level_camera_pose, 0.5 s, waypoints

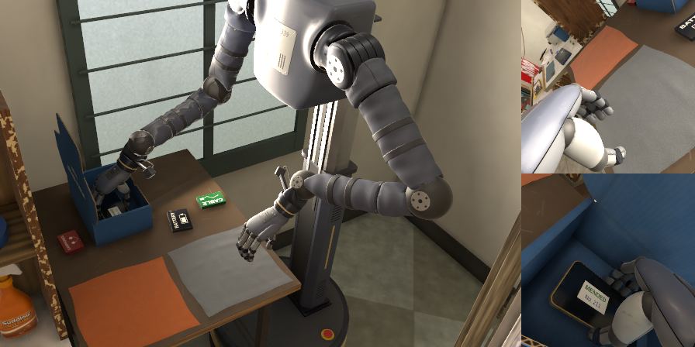R -367 1063 1175, -3 100 3, -85 -1 -53, 68, tips 14 5 124, 21 87 125, 4 88 125, -13 83 122, -27 84 109. L 58 995 971, 0 100 -4, 93 2 37, 50, tips 15 -14 124, 21 -79 126, 4 -79 126, -12 -80 122, -27 -82 109. Base. Camera 1086, 4 61 79, 100 -7 0
R408766544497600503415499447068t500500500i500500500m500500500r500500500l500500500 L514749493500600496593502537050t500500500i500500500m500500500r500500500l500500500 B500500500

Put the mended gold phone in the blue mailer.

R408767544497600503415498447054t500506500i500496500m500498500r500499500l499501500 L515749493499600496593502537050m500501500r500499500
